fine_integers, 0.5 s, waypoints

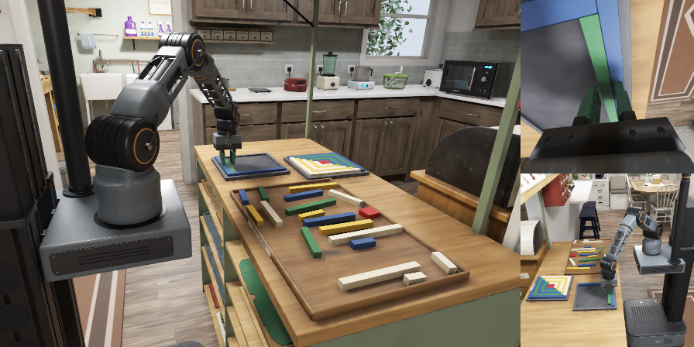R 414 410 36, 0 -1 -100, -100 2 0, 26. Base. Camera 103 -757 435, 33 88 -35, 94 -35 2
41447,40952,3596,21977,-22389,45,2572,0,0,0

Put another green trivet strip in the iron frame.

43009,36168,6375,20719,-23542,14,2565,-3,0,-1
